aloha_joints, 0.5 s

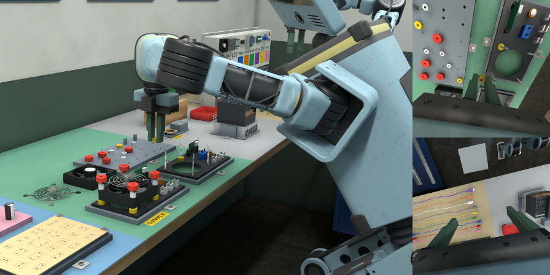R joints 45 126 4 102 128 -96 12, 376 -480 273, 0 0 -100, 0 100 0, 110. L joints 151 51 -113 108 -75 84 -38, 502 266 94, 0 1 -100, -100 2 0, 16. Torso joints 295. Base. Camera -185 1335 470, 43 -86 -28, -89 -46 4
[2.643, 0.886, -1.968, 1.885, -1.302, 1.467, -0.662, 0.14, 0.786, 2.198, 0.062, 1.786, 2.236, -1.680, 0.210, 1.00, 0.295, 0.000, 0.000, 0.000]

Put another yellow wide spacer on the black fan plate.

[2.620, 0.998, -1.903, 2.027, -1.327, 1.517, -0.597, 0.00, 0.785, 2.197, 0.060, 1.790, 2.234, -1.676, 0.212, 1.00, 0.297, 0.000, 0.000, 0.000]
